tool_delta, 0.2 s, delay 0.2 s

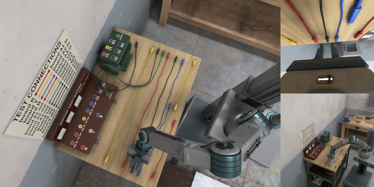R -9 1123 -60, -28 72 -63, 92 1 -40, 23. Base. Camera 1171, 2 96 27, 100 -2 0

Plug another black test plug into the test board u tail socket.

R500502519498500498500 B500500500
